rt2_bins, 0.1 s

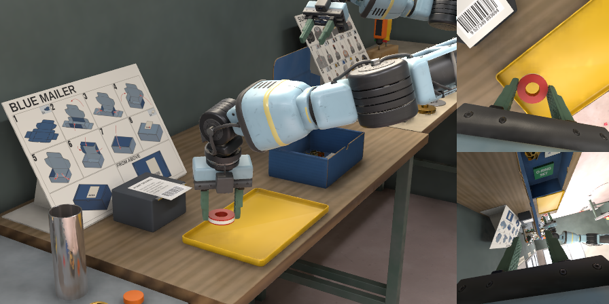R 606 -73 1084, -2 83 -56, -100 0 3, 44. L 503 533 842, 13 -16 -98, -77 -64 0, 53. Base. Camera -187 1601 1436, 50 -79 -34, -85 -53 0

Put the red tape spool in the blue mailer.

0 128 128 128 128 128 128 153 127 113 140 128 128 137 142 128 128 128
